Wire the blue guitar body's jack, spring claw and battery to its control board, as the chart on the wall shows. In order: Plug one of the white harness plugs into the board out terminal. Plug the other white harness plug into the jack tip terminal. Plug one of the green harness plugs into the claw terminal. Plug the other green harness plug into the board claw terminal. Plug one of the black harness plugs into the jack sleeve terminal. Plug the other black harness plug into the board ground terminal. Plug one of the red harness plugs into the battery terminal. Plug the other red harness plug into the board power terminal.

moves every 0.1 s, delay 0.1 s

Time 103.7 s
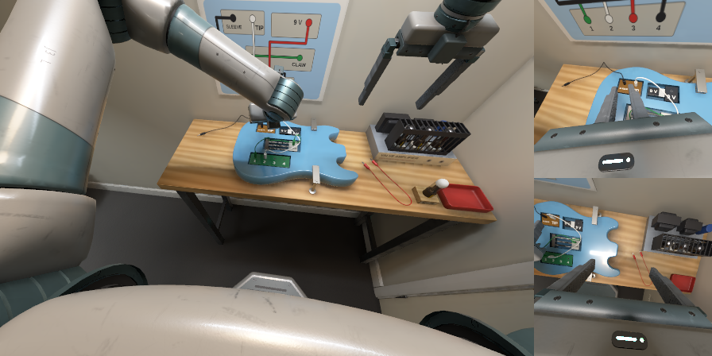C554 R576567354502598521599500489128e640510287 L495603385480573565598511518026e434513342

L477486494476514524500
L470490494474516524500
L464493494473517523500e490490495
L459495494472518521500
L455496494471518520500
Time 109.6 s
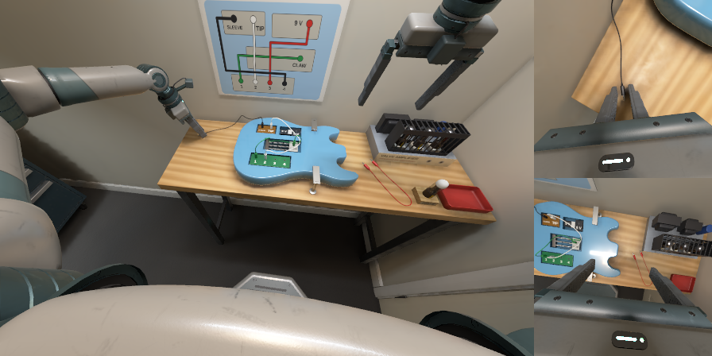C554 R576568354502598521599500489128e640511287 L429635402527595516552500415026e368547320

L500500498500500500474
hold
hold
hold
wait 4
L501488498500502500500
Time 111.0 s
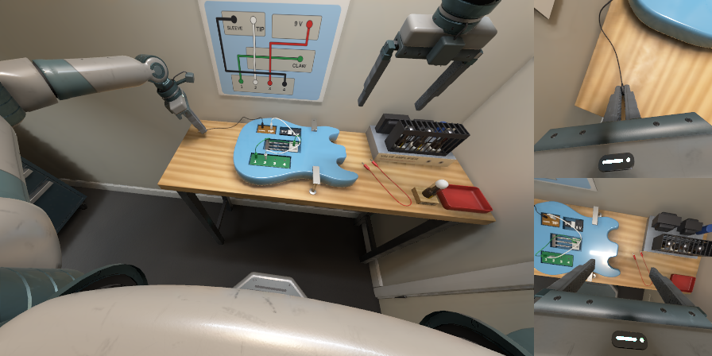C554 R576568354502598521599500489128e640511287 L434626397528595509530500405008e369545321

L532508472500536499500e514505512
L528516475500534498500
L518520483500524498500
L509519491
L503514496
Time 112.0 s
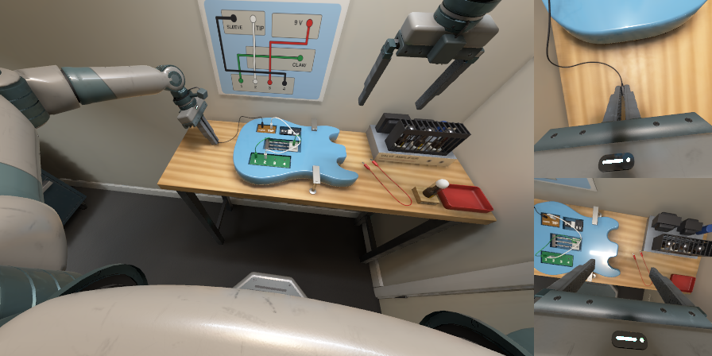C554 R576567354502598521599500489128e640511287 L445634389531595496489500401008e373549325

hold
hold
L500499499500500500500
L500497499
L499489499501500503500
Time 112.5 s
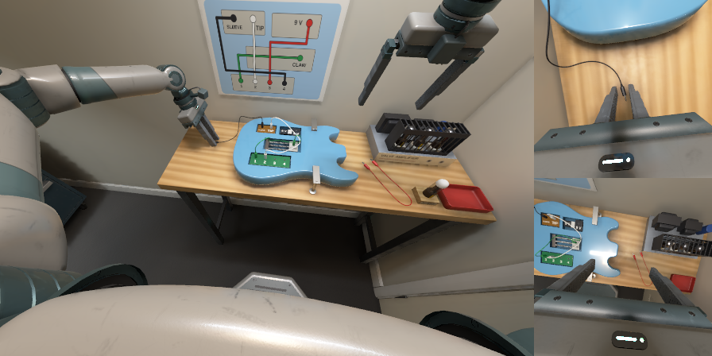C554 R576567354502598521599500489128e640511287 L444634389530595496489500401026e374549325

L498478499501500508500
L498469499502500518500
L499465499503500527500e535459520
L501465499504500534500e550453526
L501467500505500537500
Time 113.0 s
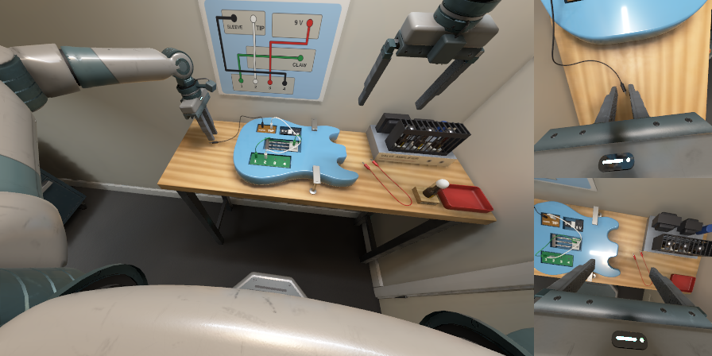C554 R576567354502598521599500489128e640511287 L444623388505600499489499401026e382536330

L502473500505500538500
L503479499505500538500
L502489499505500538500
L501498499505500537500e578494524
L500508499504500529500
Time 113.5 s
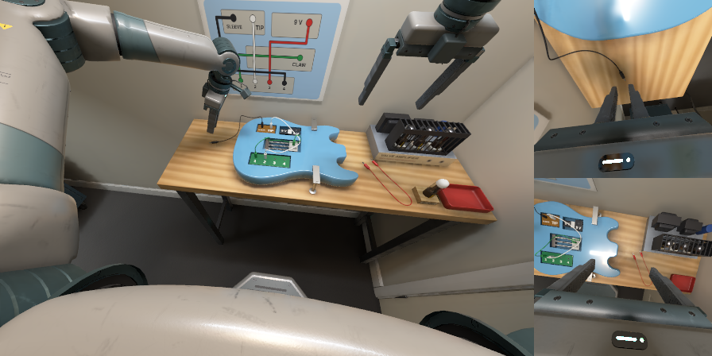C554 R576567354502598521599500489128e640510287 L445616389453588505489500401026e410526341

L500514499503500519500
L499515499
L498513499
L498508499500500501500
hold
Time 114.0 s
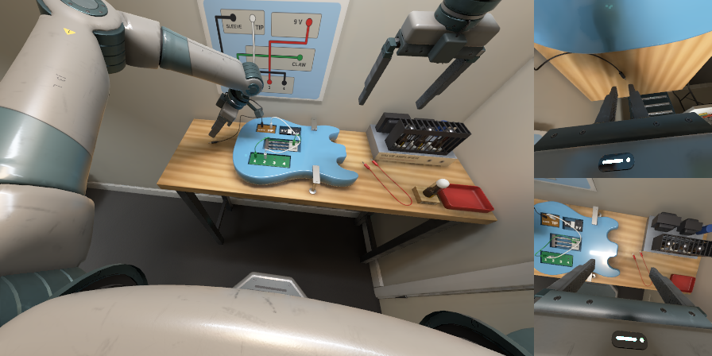C554 R576567354502598521599500489128e640510286 L445622389439579507489500401026e421529344

hold
hold
hold
hold
hold
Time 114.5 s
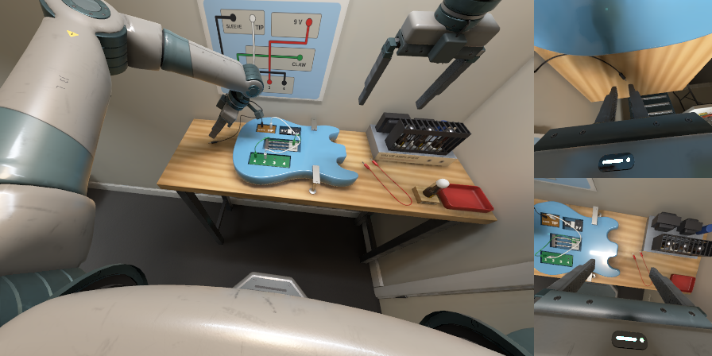C554 R576567354502598521599500489128e640510286 L445622389439579507489500401026e421529345

hold
L498500499
hold
hold
hold
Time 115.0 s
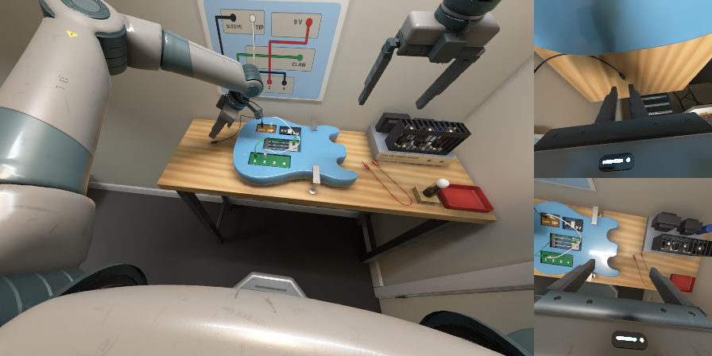C554 R576567354502598521599500489128e640510287 L444622389439579507489500401026e421529345

hold
hold
hold
hold
hold
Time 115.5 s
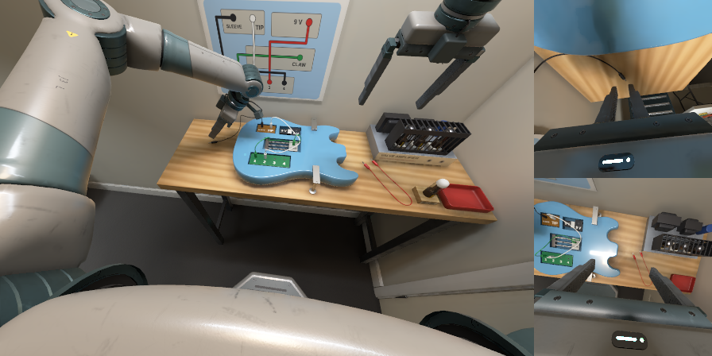C554 R576567354502598521599500489128e640510286 L444622389439579507489500401026e421529345

hold
hold
hold
hold
hold
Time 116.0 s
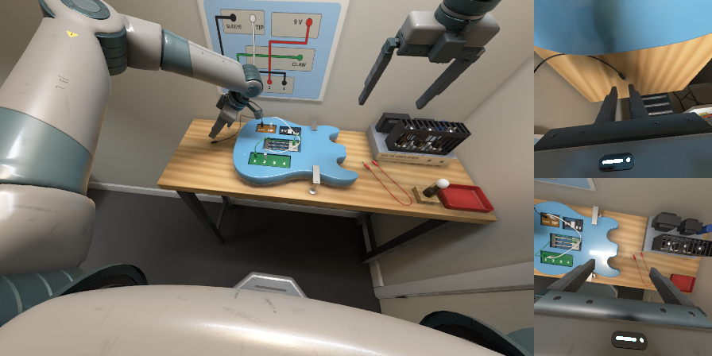C554 R576567354502598521599500489128e640510287 L444622389439579507489500401026e421529345

hold
hold
hold
hold
hold
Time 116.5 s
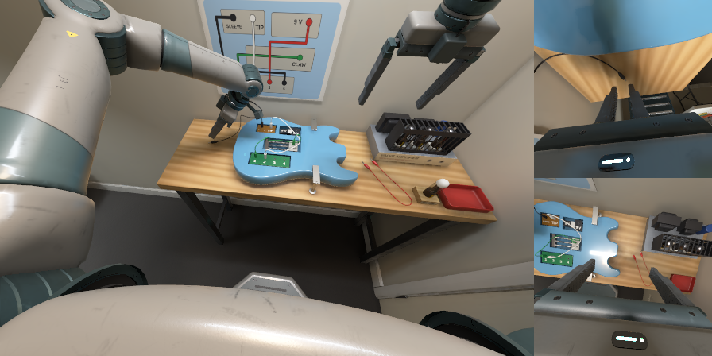C554 R576567354502598521599500489128e640510287 L444622389439579507489500401026e421529345

hold
hold
hold
L498501499500490500500
L496505499500480499500
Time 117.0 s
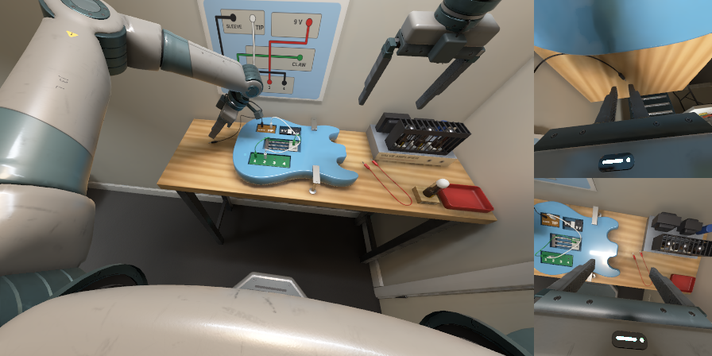C554 R576567354502598521599500489128e640510287 L444622389439579505491500400026e421530345

L496511499500473500500
L497516498501472500500e519525508
L498520498501479501500
L499522498
L499520498
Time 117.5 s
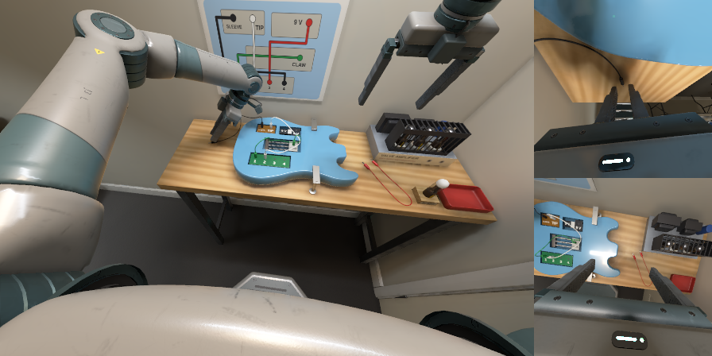C554 R576567354502598521599500489128e640510286 L443629388440579485524500403026e426539347

L499515499500499500474
hold
L499504500
hold
hold
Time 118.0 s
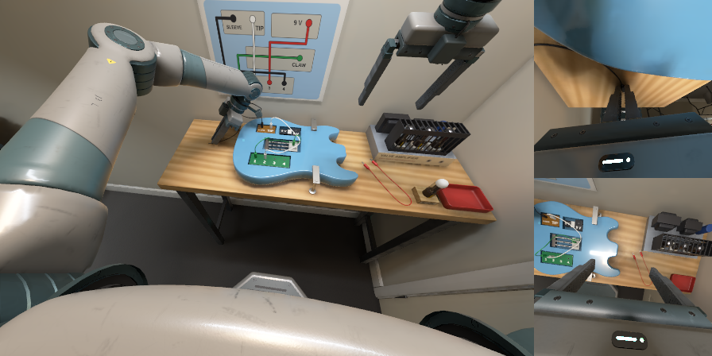C554 R576567354502598521599500489128e640511287 L443633389440578485525500403009e427542348

hold
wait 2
L500489499
L502475498501501497500
L511460494501501488500e478470493
L522453488501501477500e461463487
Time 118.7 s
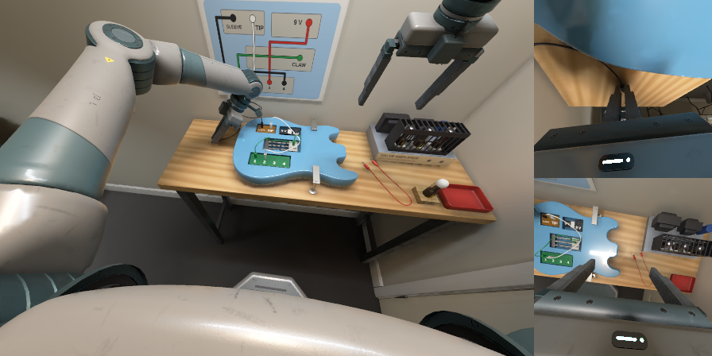C554 R576568354502598520599500489128e640510286 L444629388441580485524500403009e424537346

L533453481501501469500
L542455477501502466500
L549460474502502466500
L554464471502502467500e460490484
L558468469502502468500
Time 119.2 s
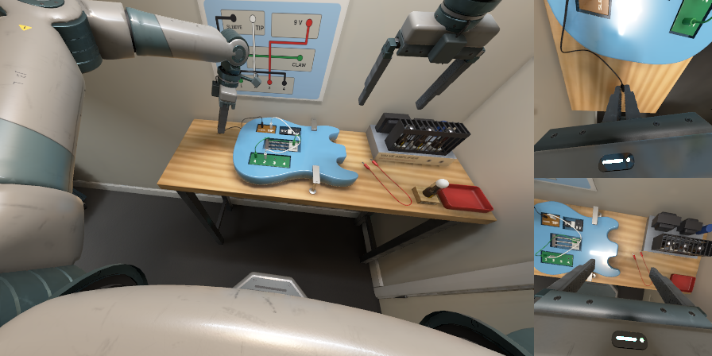C554 R576567354502598521599500489128e640511287 L459611381479597489520494402009e404526339

L560471467503503468500
L562475466503503468500
L563479465504503467500e472513490
L564484465504502466500
L564488466505502465500
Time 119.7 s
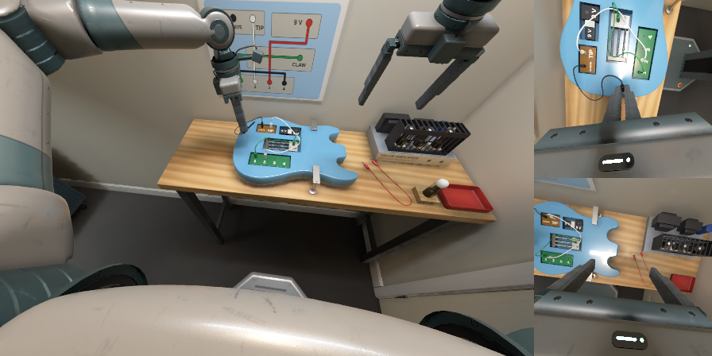C554 R576567354502598521599500489128e640511287 L485600368522597495513492401009e392528334

L561495467506502464500
L557502470507502463500e473544492
L548511475508502463500
L539518480507502464500
L525524486505501474500
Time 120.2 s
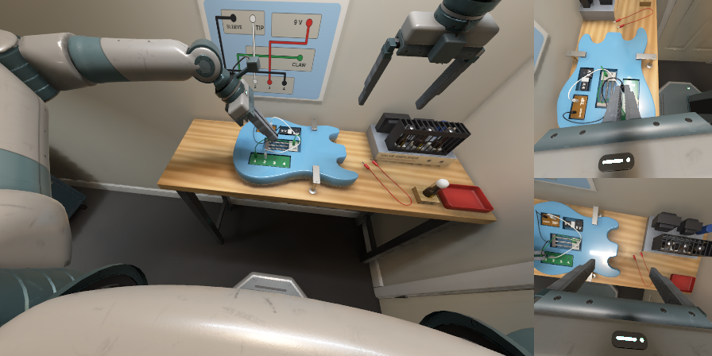C554 R576567354502598521599500489128e640511287 L508601357566575503507497400009e381545331

L513526491
L506522495502500494500
L502516497
L501509498
hold
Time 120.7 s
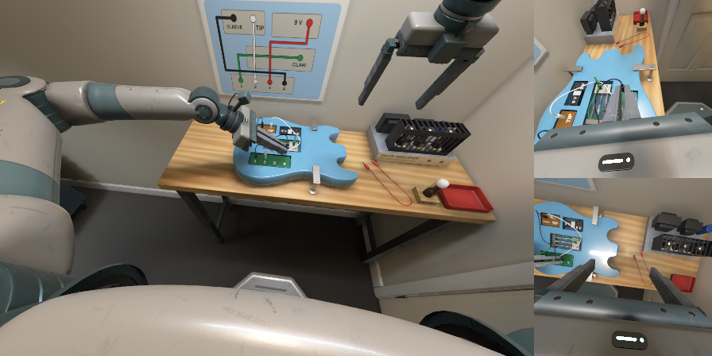C554 R576567354502598521599500489128e640511287 L513610354579562505506500400009e379556329

L500502499
hold
L500500499
hold
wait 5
L501504499
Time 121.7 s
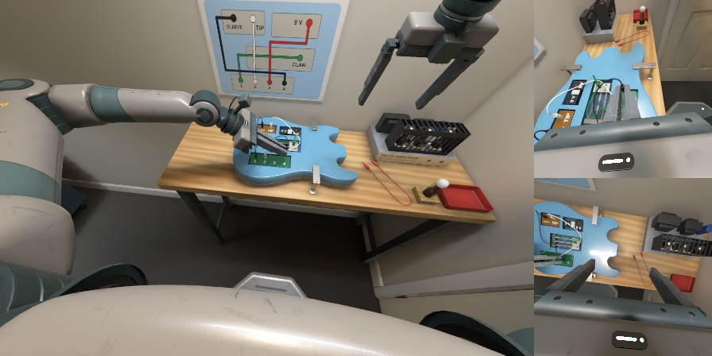C554 R576567354502598521599500489128e640511287 L513611354578562505506500400009e379556329

L501509499
L500512499
L500511499
L500509499
L500507499500500501500
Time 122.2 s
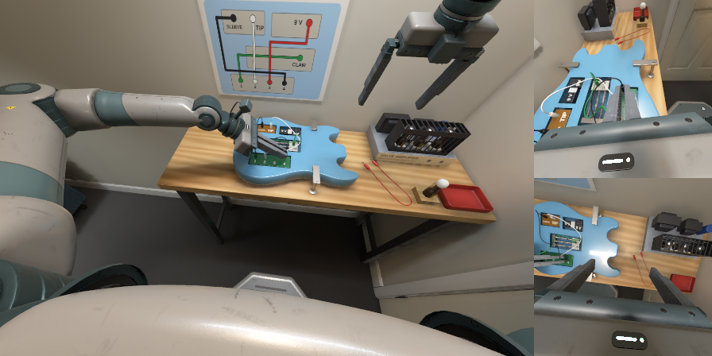C554 R576567354502598521599500489128e640511287 L513615354579562505506500400009e379559329

L500505499
hold
hold
L500501499
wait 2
L500506499
L500511499e504504502
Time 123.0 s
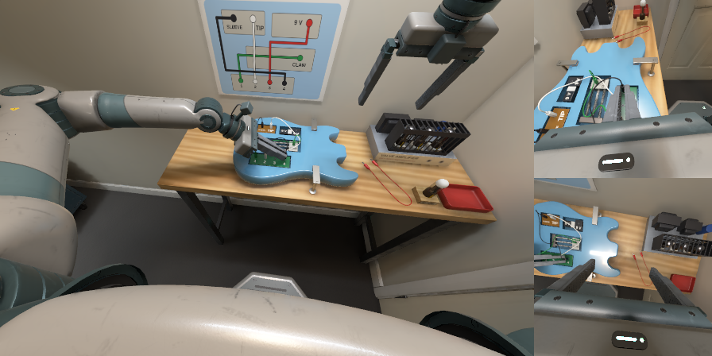C554 R576567354502598521599500489128e640511287 L513616354578562505506500400009e380560329

L500515499e502507501
L500516499e502508501
L499517499e504507502
Le505504503
hold
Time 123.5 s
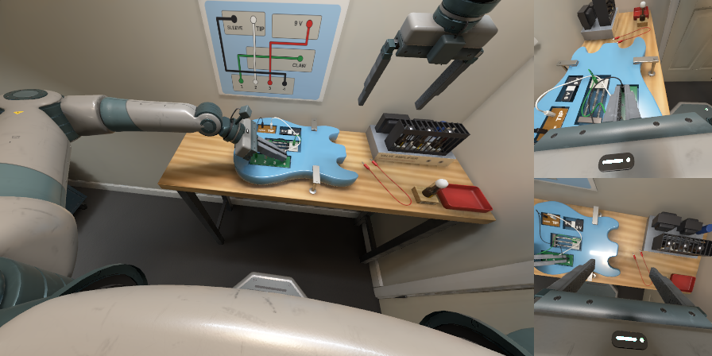C554 R576567354502598521599500489128e640511288 L513619355580560505506501400009e380562330

L500510499
hold
hold
L500503499
L500497499
L500496499
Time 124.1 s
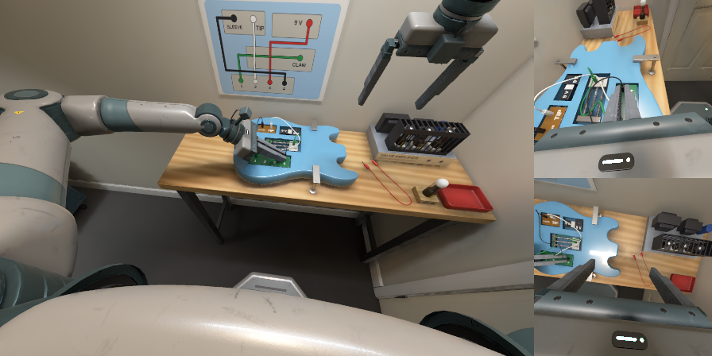C554 R576567354502598521599500489128e640511287 L513618354579561505506500400009e380561329

hold
hold
hold
hold
hold
R507514499500490500460 L501497499500500499510
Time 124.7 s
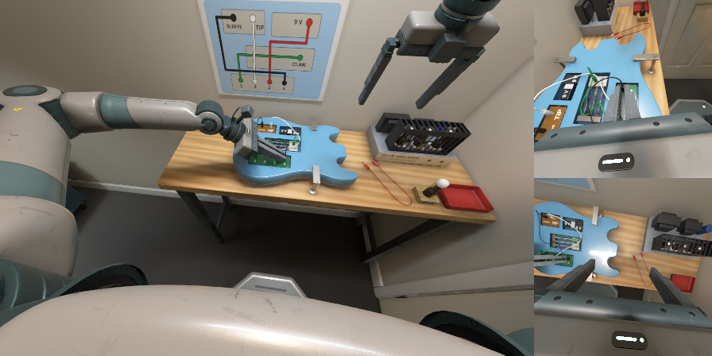C554 R576567354502598521599500489128e640510287 L513618354577563504506500400009e380560330

R515529500500480500460 L499497499500500499508
R523545501499476500460 L489495498
R527553502500477500460e521536489 L480488497
R526558502500481500460 L471477497
R524560501501483500469 L468467497
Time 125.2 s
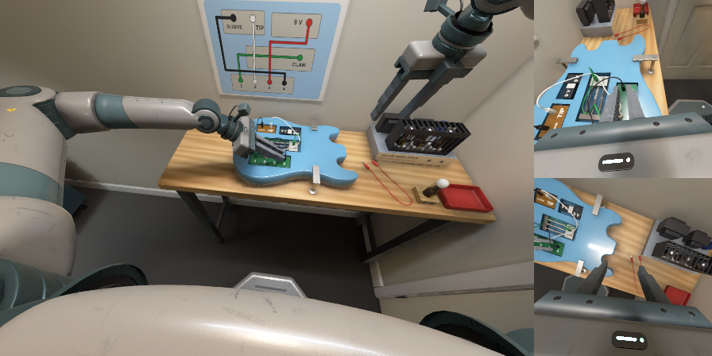C554 R583582355497598520599500515046e647523283 L509616354578563504506500400017e375558326

R521561500501484500500 L473458498498497502500e480476485
R519562500501485500500 L479455499495494505500e488468491
R516563500501485500500 L484457501489487510500e500458499
R513562500501486500500 L484461503484480514500e507452503
R508553500501490500500 L480465505482474517500
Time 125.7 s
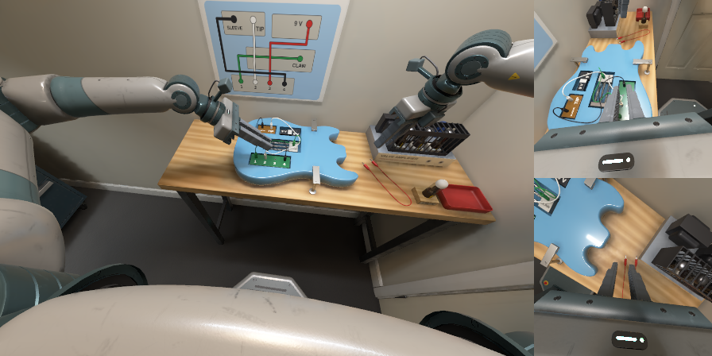C554 R591608356492598519593500537026e653538279 L500600354573568507516493402017e370545322

R504541499 L474466508482471518500
R501527499 L467467510483470518500
R500516499 L462467511485469518500
R500508499 L456468513487467518500e509455493
L451469515488466518500e506457490
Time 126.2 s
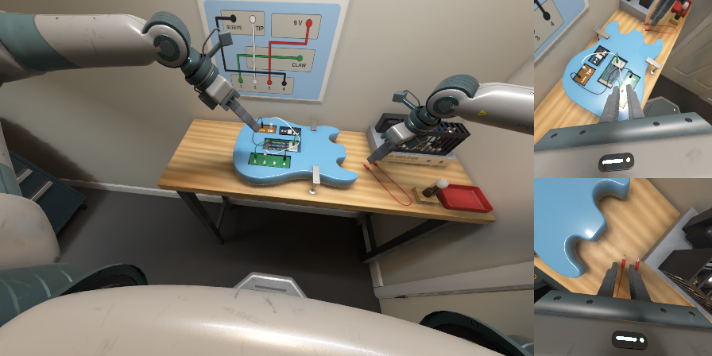C554 R593623356491598519590500543026e654543279 L487586358549586513557479421017e374525321

R499501499500500500500 L445469517490465517500e504462488
L440470519492465516500e502467487
R499499499 L435471520494465516500e500471486
L433473520496467515500e499475486
L439477519498471513500
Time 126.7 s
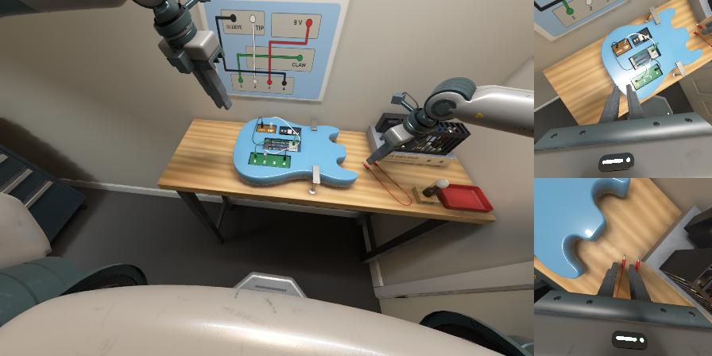C554 R593623356491598519590500543026e654543279 L464573365520596519591488461017e373511315

L448482516499476511500
L463488511500484508500
L478493506500490505500
hold
L496498501
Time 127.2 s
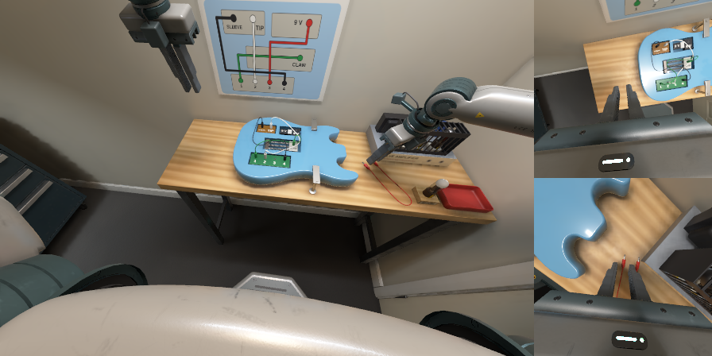C554 R593623356491598519590500543026e654543279 L447567371503598520599499488017e373507312

hold
hold
hold
R500509500
R500519501500501500500
R500526502e497508507
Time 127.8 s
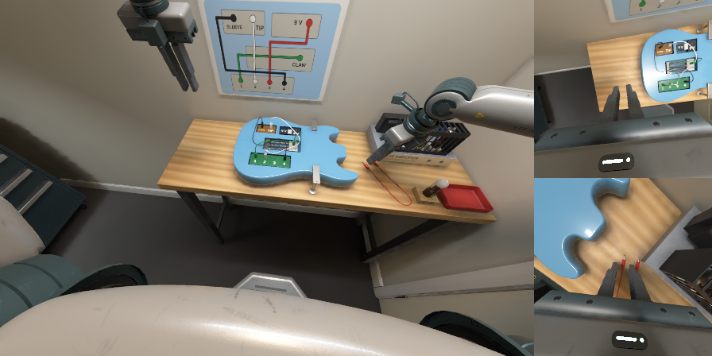C554 R593625356491598519590500543026e654544280 L446567371502598520599500489017e373507312

R500526501 L500500499
R500520501
R499515499
R499508499
hold
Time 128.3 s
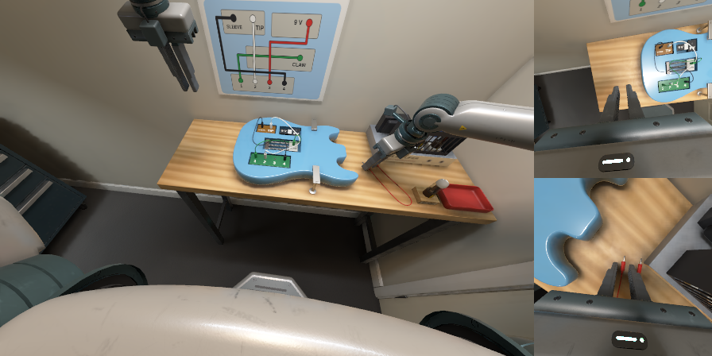C554 R593634357491598519591500542026e653547281 L446567371502598520599500489017e373507312

R500501499
R500501499500501500474
hold
hold
R500501499500500500500
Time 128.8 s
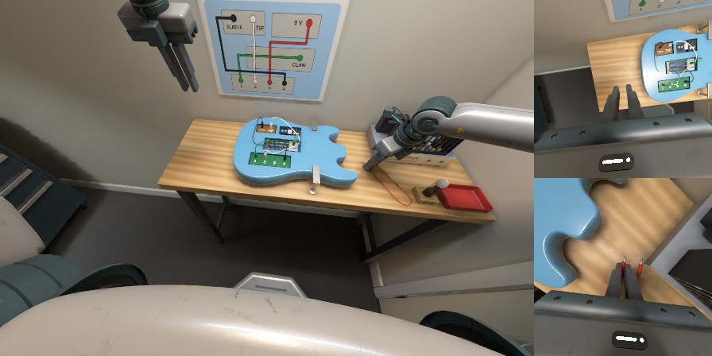C554 R593634357491598519591500541008e653547282 L446567371502598520599500489017e373507312

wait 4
R500487499
R499471499
R498452500501501501500
R495442500501505502500
R488438502503514506500e500476495
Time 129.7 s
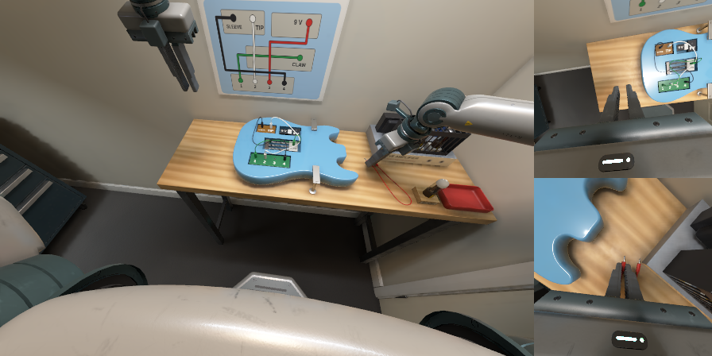C554 R593625357491598520591500541008e654543279 L446567371502598520599500489017e373507312

R479438504504523511500
R468440505505529515500
R459444505506532517500
R450449503505532518500
R444453501505531519500e490482512
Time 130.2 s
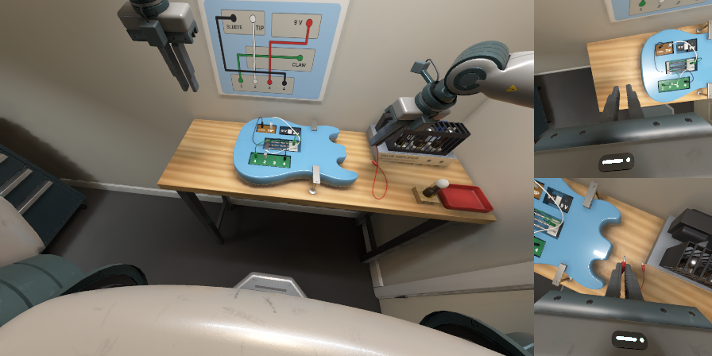C554 R582600359484594531599515507008e653534279 L446567371502598520599500489017e373507312

R440458499504529519500e486480517
R437462497503527519500
R435467495502526520500
R433470493502525520500
R432473492502524521500
